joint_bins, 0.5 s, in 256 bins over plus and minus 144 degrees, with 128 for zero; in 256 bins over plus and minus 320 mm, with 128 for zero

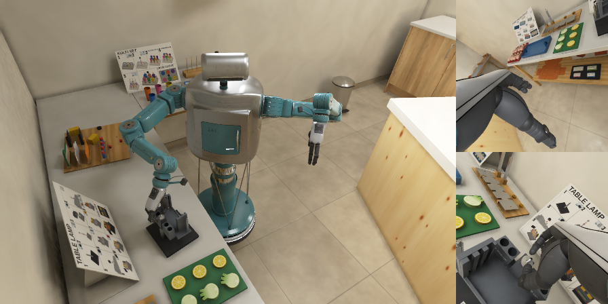R joints 90 29 -82 85 47 -82 86, 641 -158 149, 5 12 -99, 90 -45 0, 15, tips 16 21 108, 19 57 109, 6 45 63. L joints 132 109 -81 136 95 -93 27, 309 420 302, 0 0 -100, -100 0 0, 96, tips 15 12 123, 21 -106 124, 4 -106 125. Torso joints 283. Base. Camera 1310 196 1129, -75 -10 -66, -15 99 3

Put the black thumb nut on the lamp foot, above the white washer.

131 141 130 143 132 123 129 90 128 125 130 127 135 127 128 128 133 128 128 128 128 128 128 128 255 128 128 128 128 128 128 128 128 128 128 128 128 128
